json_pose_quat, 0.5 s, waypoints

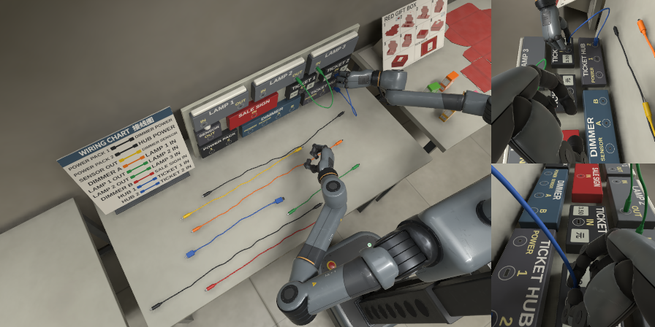R 747 -129 148, 82 10 -56, 5 97 24, 0, tips 18 37 106, 25 55 109, 6 44 73, -13 41 65. L 490 175 168, 75 26 -61, -48 85 -22, 14, tips 18 -25 107, 26 -68 109, 6 -44 75, -13 -40 66. Base. Camera 95 638 1279, 38 -19 -90, -45 -89 0
{"right": {"position": [0.747, -0.129, 0.148], "rotation": [0.457, 0.080, 0.881, 0.096], "gripper": 0.000, "thumb": [0.018, 0.037, 0.106], "index": [0.025, 0.055, 0.109], "middle": [0.006, 0.044, 0.073], "ring": [-0.013, 0.041, 0.065]}, "left": {"position": [0.490, 0.175, 0.168], "rotation": [0.439, -0.272, 0.856, 0.012], "gripper": 0.014, "thumb": [0.018, -0.025, 0.107], "index": [0.026, -0.068, 0.109], "middle": [0.006, -0.044, 0.075], "ring": [-0.013, -0.040, 0.066]}, "base": [0.000, 0.000, 0.000]}

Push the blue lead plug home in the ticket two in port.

{"right": {"position": [0.758, -0.128, 0.146], "rotation": [0.457, 0.081, 0.881, 0.095], "thumb": [0.017, 0.038, 0.107], "middle": [0.006, 0.044, 0.074], "ring": [-0.013, 0.040, 0.064]}, "left": {"position": [0.492, 0.175, 0.167], "rotation": [0.438, -0.273, 0.857, 0.012], "middle": [0.006, -0.044, 0.074], "ring": [-0.013, -0.041, 0.066]}}
